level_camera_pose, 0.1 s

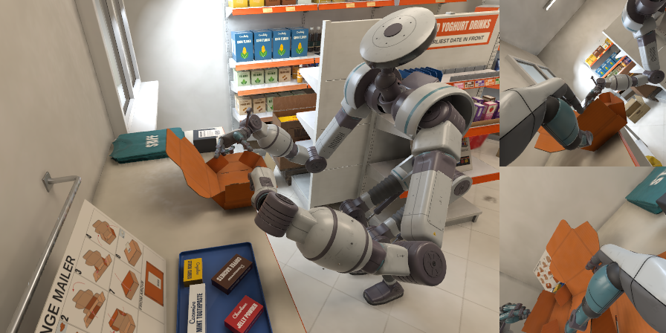R -92 607 1124, 18 11 -98, -98 11 -16, 84, tips 21 -14 152, 22 127 154, 9 54 93. L -3 569 787, -29 75 60, 4 63 -77, 28, tips 22 -24 153, 22 -91 155, 9 -54 93. Base. Camera 1509, -2 52 86, 100 3 0
R477652531518511402402511484084t500500500i500500500m500500500 L499642447471575560504563423028t500500500i500500500m500500500 B500500500

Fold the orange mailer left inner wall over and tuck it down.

R477652531518511402402511484085i500505498
